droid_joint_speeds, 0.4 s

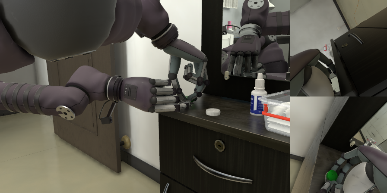R joints 59 61 80 99 -118 80 82, 694 -405 642, 4 -1 -100, 76 -65 4, 10, tips 16 33 138, 28 70 144, 5 48 137, -9 37 58, -24 36 52. L joints 3 105 72 76 -137 7 -54, 669 -406 633, 79 -60 -14, 61 79 2, 19, tips 13 -15 140, 15 -60 139, 7 -37 66, -9 -36 57, -23 -35 52. Torso joints 181. Camera 92 -680 789, 81 54 -21, 55 -84 -4

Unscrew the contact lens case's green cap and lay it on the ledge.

[0.01, -0.01, 0.00, -0.01, 0.00, 0.00, 0.00, 1.00, 0.000, 0.000, 0.000, 0.000, 0.000, 0.000, 0.000, 0.000, 0.000, 0.000, 0.000, 0.000, 0.000, 0.000, 0.000, 0.02, 0.04, 0.04, 0.01, -0.05, 0.05, 0.00, 0.97, 0.000, 0.000, 0.000, 0.000, 0.000, 0.000, 0.000, 0.000, 0.000, 0.000, 0.000, 0.000, 0.000, 0.000, 0.000, 0.000]
